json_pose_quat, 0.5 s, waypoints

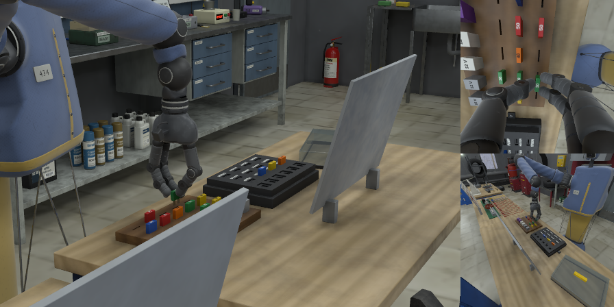R 595 -276 69, 0 0 -100, -97 26 0, 5, tips 0 -14 177, 15 14 178, -15 13 178. Base. Camera 1141 -1853 624, -25 93 -27, 97 26 1
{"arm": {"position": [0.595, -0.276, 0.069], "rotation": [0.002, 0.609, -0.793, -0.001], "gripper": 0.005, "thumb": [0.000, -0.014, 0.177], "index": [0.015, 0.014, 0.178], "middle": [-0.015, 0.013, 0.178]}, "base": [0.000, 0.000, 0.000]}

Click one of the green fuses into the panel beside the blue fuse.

{"arm": {"position": [0.656, -0.198, 0.111], "rotation": [0.008, 0.609, -0.793, -0.007], "gripper": 0.000, "thumb": [0.000, -0.008, 0.175], "index": [0.015, 0.010, 0.177], "middle": [-0.015, 0.009, 0.177]}, "base": [0.000, 0.000, 0.001]}
